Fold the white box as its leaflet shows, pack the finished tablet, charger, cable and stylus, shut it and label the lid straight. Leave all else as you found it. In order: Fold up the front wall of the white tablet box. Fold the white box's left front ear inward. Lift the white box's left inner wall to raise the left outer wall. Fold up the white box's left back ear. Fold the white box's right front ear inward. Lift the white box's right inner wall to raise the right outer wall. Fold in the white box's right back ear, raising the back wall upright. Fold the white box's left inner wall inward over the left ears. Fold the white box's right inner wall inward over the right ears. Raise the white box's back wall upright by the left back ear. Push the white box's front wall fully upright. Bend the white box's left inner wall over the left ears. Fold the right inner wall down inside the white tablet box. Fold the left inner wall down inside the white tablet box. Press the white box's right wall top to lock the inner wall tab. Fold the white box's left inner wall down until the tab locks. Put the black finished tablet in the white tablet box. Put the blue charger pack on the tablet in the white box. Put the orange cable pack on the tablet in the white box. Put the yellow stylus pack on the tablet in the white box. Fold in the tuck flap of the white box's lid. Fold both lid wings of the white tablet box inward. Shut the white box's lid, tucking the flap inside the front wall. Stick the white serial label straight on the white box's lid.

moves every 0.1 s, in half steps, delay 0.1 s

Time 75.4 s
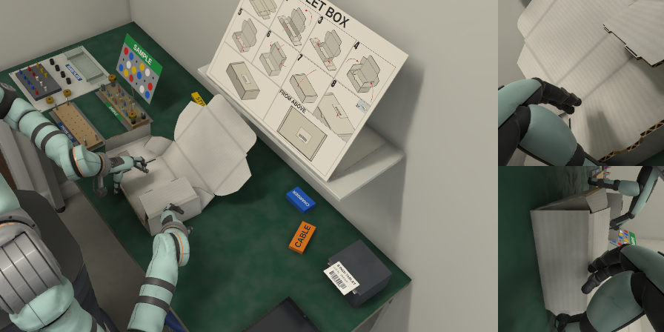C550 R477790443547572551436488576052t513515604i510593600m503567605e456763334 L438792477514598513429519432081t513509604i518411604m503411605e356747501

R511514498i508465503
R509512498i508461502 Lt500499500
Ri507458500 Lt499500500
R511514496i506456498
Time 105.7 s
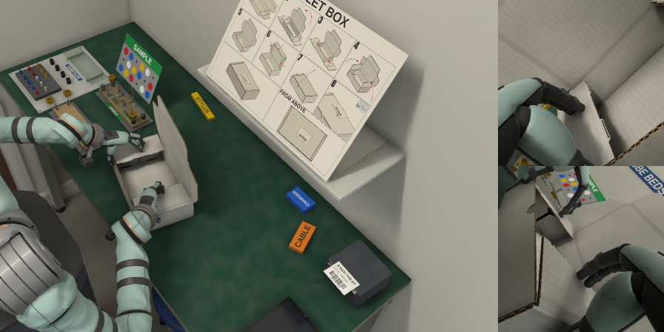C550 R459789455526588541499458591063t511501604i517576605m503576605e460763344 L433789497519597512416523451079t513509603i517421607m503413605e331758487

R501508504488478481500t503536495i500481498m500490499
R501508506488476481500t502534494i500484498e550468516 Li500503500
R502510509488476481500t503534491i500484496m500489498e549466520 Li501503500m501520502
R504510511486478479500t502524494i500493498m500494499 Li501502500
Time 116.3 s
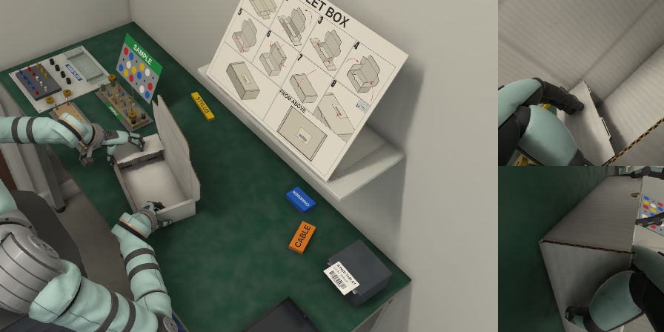C550 R464801452561574527460500592005t508529603i517546604m504548603e473755353 L432789497519597512416522450079t513507602i517419606m503412605e332758487

Li500502500
hold
Li501499499
Li501497499
Li501496499
Li501494498
Li500493498
Li500493498
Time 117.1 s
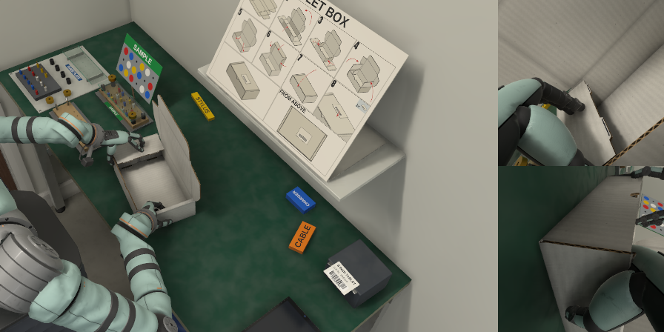C550 R464801452561574527460500592005t508529603i517546604m504548603e473755353 L433789497519597512416522450079t513507602i518420607m503412605e332758487

Li500492497m501528499
hold
Li500498499
Lm501529500
hold
Lm500529500
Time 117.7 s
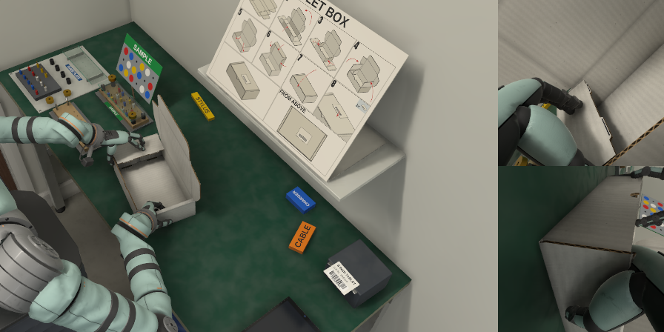C550 R464801452561574527460500592005t508529603i517546604m504548603e473755353 L433789497519598512416522450081t513507602i517415605m503412605e332758487

Li500497499
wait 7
Rt506511497i500495498
Rt505508498i500497499m499500500 Lt499497501
R512530502t505507498m500501500
R512532502t505506499i501498500m500501501
Rt505506499i501499500m500501501
Rt505505499
Ri500499499m500501500 Lt499496500
hold
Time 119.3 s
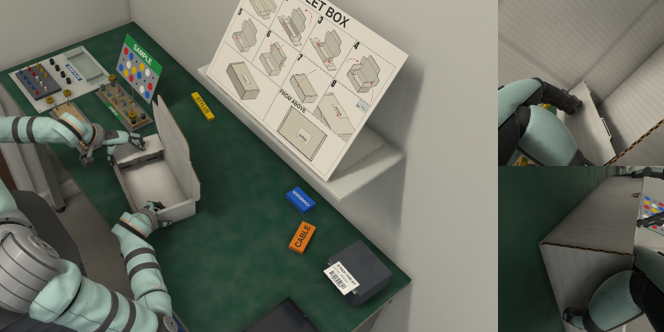C550 R464802452561575527460500592008t509527604i518546604m504549604e473755353 L433789497518598512416522450081t513508603i518414605m503413605e332758487

hold
Rt503505499
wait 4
Lt498496500
Lt498496501
hold
Lm501528501
Lt498495501m501527501
hold
hold
Lt497495500m500526500
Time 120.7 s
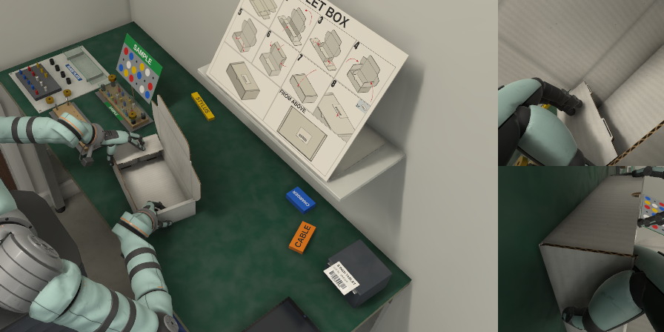C550 R464802452560575526459500591009t510527604i518547604m504550604e473755353 L432789497519598512416522450081t513509602i518414605m503414605e332758487

hold
hold
hold
Lm501525501
hold
hold
hold
hold
Lm501525500
Lm501524500
hold
hold
hold
Lt496495501
hold
Lm500523501
hold
Lt497495500
L501526504
Lt497495500
Lm501522501
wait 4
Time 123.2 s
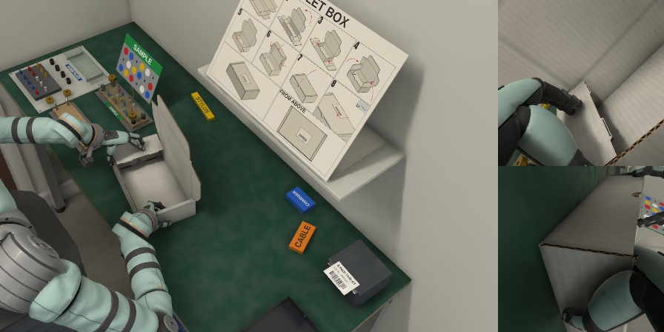C550 R464802452560575526460500591009t510527604i518547604m504550604e473755353 L432789497519598512416522450081t513508602i518414605m503413605e332758487

hold
hold
Lm500521502
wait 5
R514516501511500478500t504509498i500498500m500499500e480516486
R518504504517500465500t504512497i500496499m500498500 Lm501521502
R518500504521498459500m500498499
R515498505520498463500t500512496i499494498m500497499
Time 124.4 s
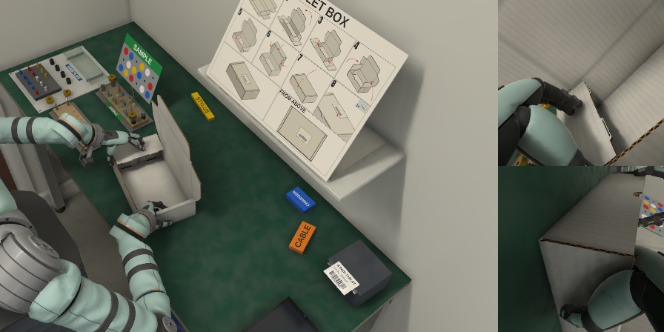C550 R465800453566569529460500592008t514528604i518547604m504549604e472756352 L432789497519598512416522450081t513508602i518414605m503413605e332758486

R511500504510496484500t499512496 Lm501521501
R506502501497494504500i499494498
R507500504493494515500
R509500504492496521500i500494498 Lm501520502
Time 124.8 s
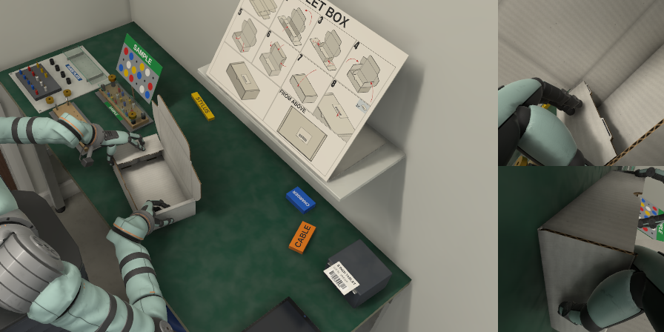C550 R466798453571563532459500591006t516529604i517546604m504548604e471756351 L432789497519598512416522450081t513508602i518414605m503413605e332758486

R511506506495498513500
R513512507i500493497
R513518507
R514524509 Lm501520502
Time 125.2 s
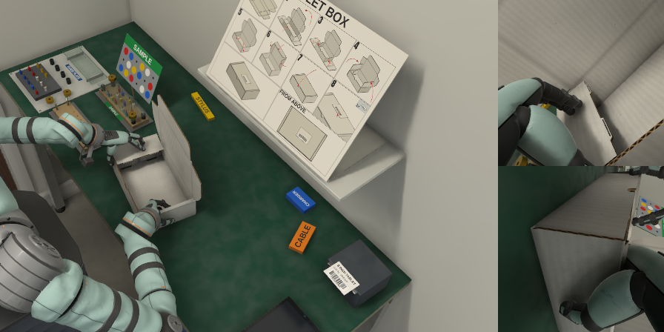C550 R467799453563572530457500590005t515530604i518547605m504548604e475753352 L432789497518598512416522450081t513508602i518414605m503413605e332758486

R515524507
R515526507
R515526507
hold
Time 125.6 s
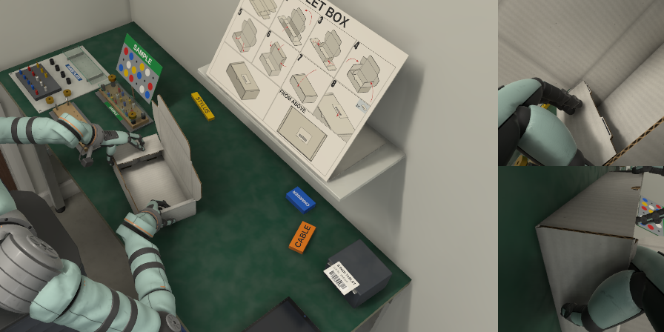C550 R467800454562572530457500590005t513529604i518545604m504547604e474753353 L432789497518598512416522450081t513507602i518414605m504412605e332758486

hold
hold
Lm501521501
hold
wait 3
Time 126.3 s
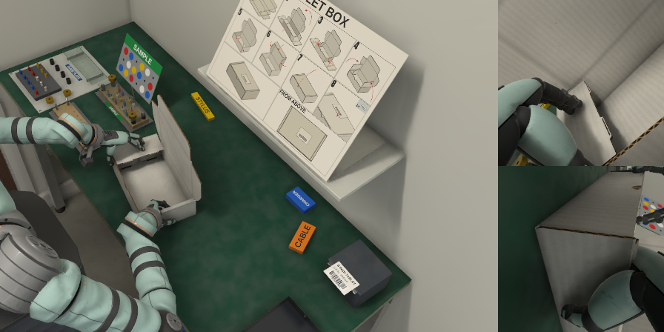C550 R467801454562573529457500590005t512528604i518545604m504547604e475753354 L432789497518598512416522450081t513507602i518414605m504412605e332758486

hold
hold
hold
hold
Lt498497501
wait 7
Lt498496500m500520502
hold
hold
hold
hold
hold
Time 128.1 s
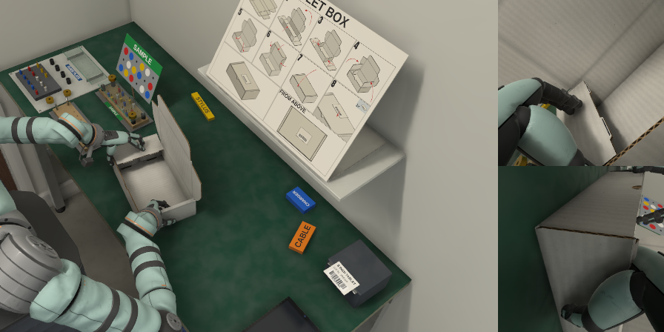C550 R467801454562573529457500590005t512528604i518545604m504547603e475753354 L432789497518598512416522450081t513507603i518414605m503412605e332758487

hold
Lm501521502
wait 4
R514526503
R512530502t502511497i499496499
R512532502
R512534502
hold
hold
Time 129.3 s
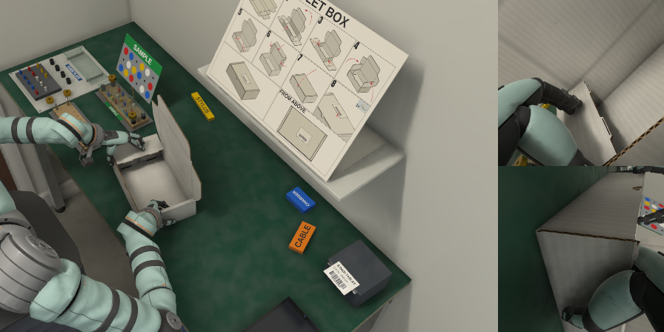C550 R467801454560575528457500590006t510527604i517545604m504547603e475753354 L432789497518598512416522450081t513507603i518414605m504412605e332758487

Ri500497499
Rt504511497
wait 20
Lm500522502
hold
hold
hold
hold
hold
Lm501522502
hold
hold
R512518502
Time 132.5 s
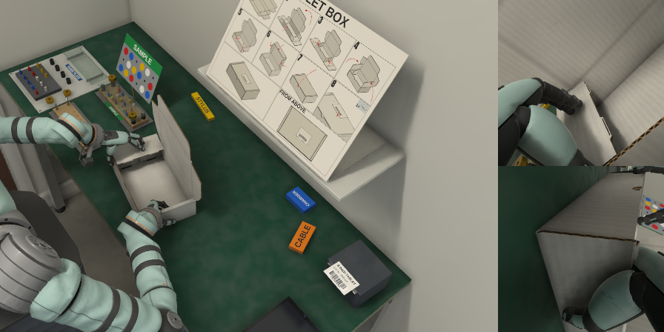C550 R467801454560575528457501590006t510527604i517545604m504547603e475753354 L432789497518598512416522450081t513507603i518414605m503412605e332758487

R508506502t503508498i500498499
R504498503t501502499i500499499
R502494502t499499500i500500499m500501500
R499494504t498498500i500501500m500501500
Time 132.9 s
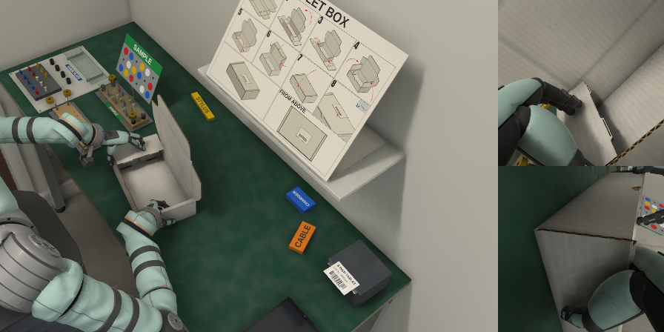C550 R467801454561574528457501590007t511527604i517546604m504547604e475753354 L433789497518598512416522450081t513508602i518414605m503413605e332758486

R499494504t499500500i500499500 Lt499495501m501520502
Rt499499500i499500500m500501500
Rt500496500i500504500m500504500
Rt501494500i500508501m500507501
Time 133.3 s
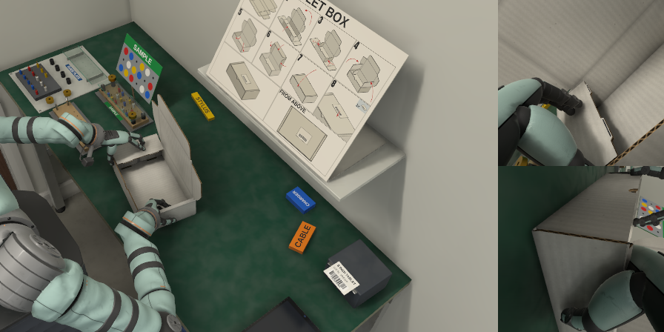C550 R467799454563572530457500590010t510525604i517547604m504549604e474754353 L433789497518598512416522450081t513509603i518414605m504413605e332758486

Rt502496500i501508501m500507501 Lm500519502
Rt502499500i501506501m500505501
hold
Lm501519502
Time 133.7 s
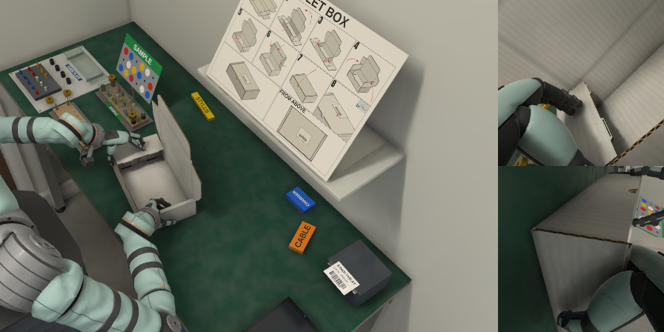C550 R467799454563572530457500590022t512521604i517555605m504556605e474754353 L433789497518598512416522450081t513509603i518414605m503413605e332758486

Ri500501500
Lt498495500m501518502
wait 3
R501502504
R503504505
hold
hold
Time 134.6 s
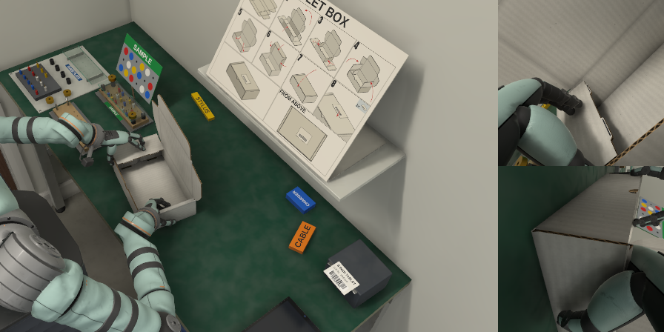C550 R467800454563572530457500590023t512521604i518557605m504556605e474754353 L433789497518598512416522450081t513508602i518414605m504413605e331758486

Lm501518503
hold
hold
hold
Lm500518502
hold
hold
hold
Lm501518502
Lt499497501
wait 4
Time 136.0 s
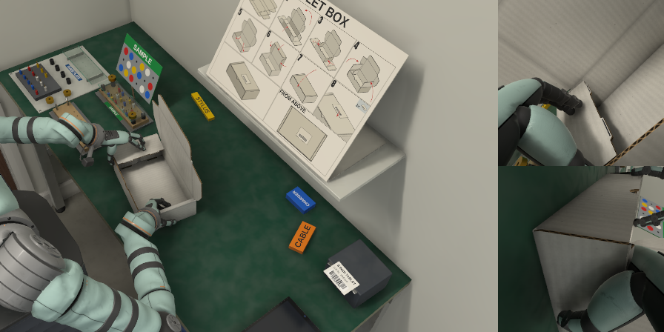C550 R467800454563572530457500590023t512521604i518557605m504556605e474754353 L433789497518598512416522450081t512508603i518414605m503413605e332758486

hold
hold
hold
Lt500496501
hold
Lm501517502
Lt500496500
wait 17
Lm500517502
Lt499497501
hold
hold
Lm500517502
Lt499495500
hold
hold
hold
hold
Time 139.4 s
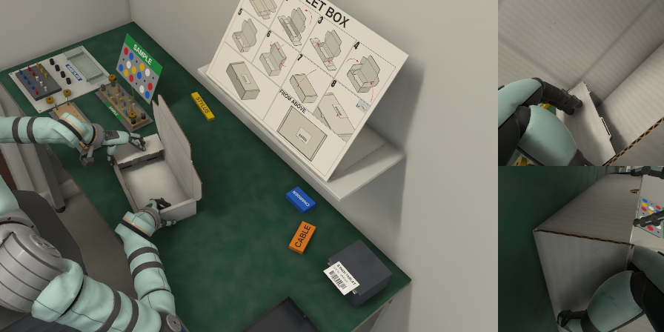C550 R467800454563572530457500590023t512521604i518557605m504556605e474754353 L433789497518598512416522450081t513508603i518414605m503412605e332758487

Lt500497501m501518503
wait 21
Lm501518503
hold
hold
hold
hold
hold
R506498501500498502500t501503500i500497500m500498500
R509498498500496502500t501505499i500497499m500499500
Rt502515496i500490497m500496499 Lt500497500
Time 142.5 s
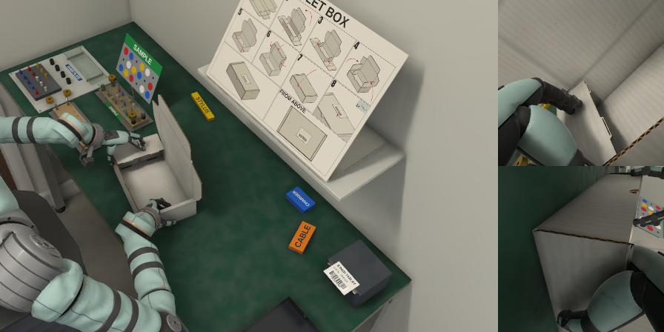C550 R467800454562572530456500590022t512522604i518556605m504556605e474754353 L433789497518598512416522450081t513508603i518414605m504412605e331758486

Rt500503500i500496500m500496500
Rt500500501
Rt499494502i500505502m500497501
Rm500496501
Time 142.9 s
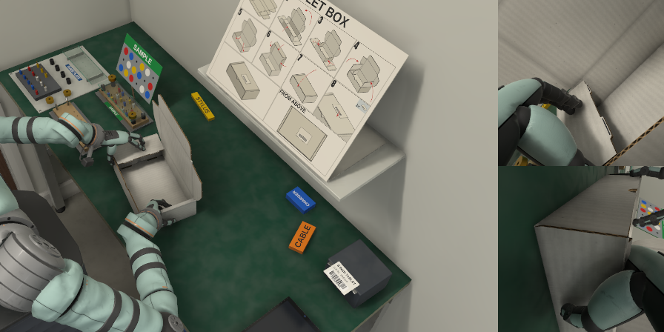C550 R467800453562572531456500590011t513528604i518551605m504552605e475753352 L433789497518598512416522450081t513507603i518414605m504412605e331758486

R504500503i500503500m500496500 Lm500519502
Rt500498500m500495500
Rt501510497i500493498m500497498
Rt503523492i499484495m500493496
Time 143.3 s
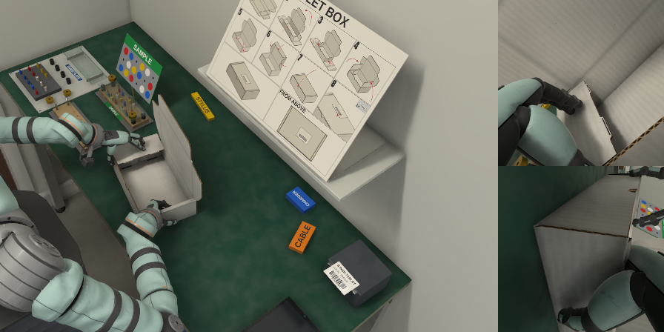C550 R467799453562572531455500590016t512523605i518554605m504549606e475753352 L433789497519598512416522450081t513507603i518414605m504412605e331758486

Rt504533485i499478491m500489494
Rt504530485m501488494
Ri500483492m501488494
Rt504529484 L502518502
Ri501482491 L504512501
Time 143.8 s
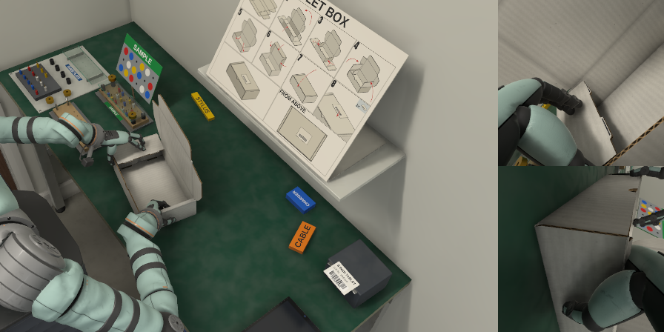C550 R467800453562572531455500590003t513531603i516547604m504548605e475753352 L433789497518598512416522450081t513508603i518414605m503412605e331758486

R506500499500498500500 L505512497492498509500
R511500496500496500500 L504512491493496507500
R516500491500494500500 L506514483493496507500
R520500484500494500500 L509514475494494507500m501517501
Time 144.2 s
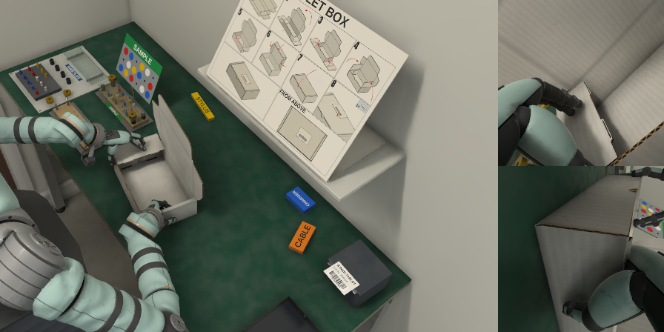C550 R468800453561572531454500589003t513532603i516547604m504548605e476752352 L433789497517598511417521449081t512508602i518414605m503413606e333759486

R521500480502494500500e520478484 L510514471495494505500m502517501
R522500480502494500500 L510514471495494505500m502516501
R522500480500494500500 L508514471494494507500t502497500e520512482
R521500480500494500500 L508514471493494505500e520512482
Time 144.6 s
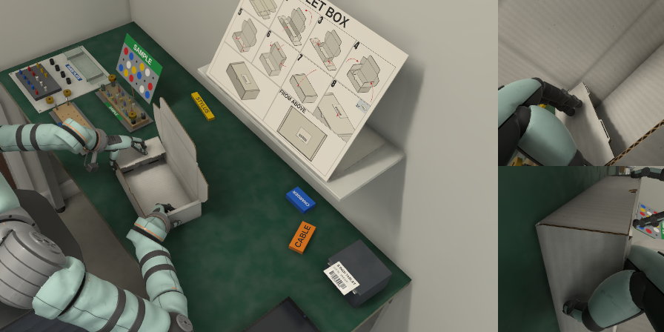C550 R472800451560572534450500587003t513532603i516548604m503548605e480747349 L435789492517598512419521445081t511507603i518414605m503413606e336762481

R522500482500492498500 L508514471493494505500t503498500e519514477
R522500482500492498500 L508514471495494505500e519516475
R522500482502494500500 L508512471495494505500e519514475
R521500480502494500500 L508512471495494505500
